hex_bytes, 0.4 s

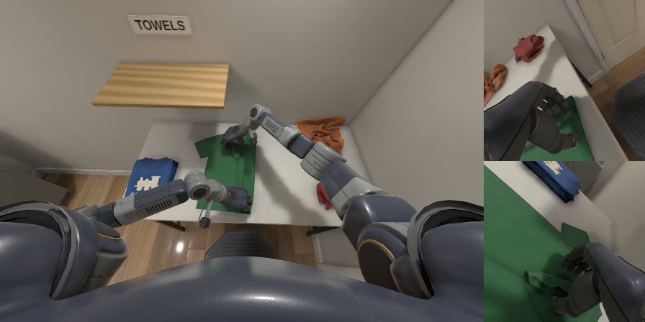R -41 666 462, 0 100 0, -100 0 0, 54, tips 15 12 124, 21 81 125, 4 81 125, -13 82 122, -28 84 109. L -19 659 163, 0 100 0, -100 0 1, 44, tips 15 -18 125, 21 -77 126, 4 -77 125, -12 -77 121, -28 -79 109. Base. Head 0 60. Camera 695, 0 87 50, 100 0 0

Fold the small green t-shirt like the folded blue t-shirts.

8097F48478008008006FB8008008008008008008008008008008008008008008007FD7F98078008008008A6800800800800800800800800800800800800800800800800800800800800
